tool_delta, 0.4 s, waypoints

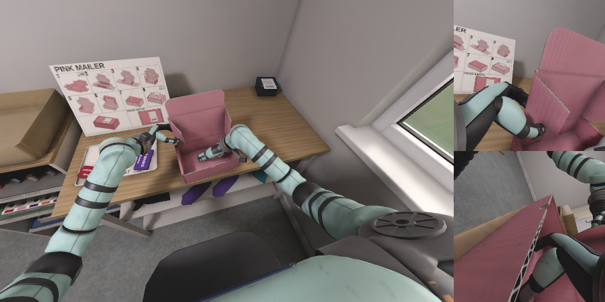R -48 560 378, -12 93 35, -96 -2 -29, 81, tips 7 -12 101, 15 94 101, 3 90 103. L -176 425 386, 78 53 32, 38 0 -93, 38, tips 12 -13 104, 18 -64 105, 4 -64 105. Base. Camera 1369, 3 80 60, 100 -3 0

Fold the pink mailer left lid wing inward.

R502497511500501500500t506498500i502498501m501503500 L502500506513499481482t502485498i500511498m500506499
